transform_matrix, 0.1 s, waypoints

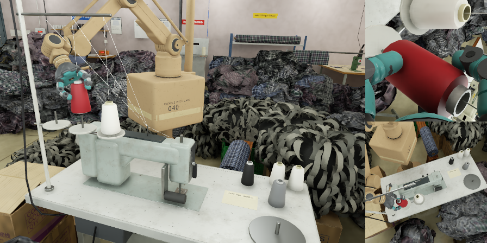R 315 -590 1233, 66 20 -72, 71 -49 51, 63, tips 0 -40 119, 36 21 119, -38 22 119. Camera 1302 -861 1458, -75 58 -33, 60 80 3
matrix: 0.249 0.708 0.661 0.315 0.851 -0.486 0.200 -0.590 0.463 0.512 -0.723 1.233; gripper: 0.063; thumb: 0.000 -0.040 0.119; index: 0.036 0.021 0.119; middle: -0.038 0.022 0.119

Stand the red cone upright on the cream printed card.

matrix: 0.246 0.702 0.668 0.276 0.848 -0.490 0.203 -0.587 0.470 0.517 -0.716 1.235; gripper: 0.048; thumb: 0.000 -0.035 0.117; index: 0.030 0.019 0.118; middle: -0.029 0.017 0.117
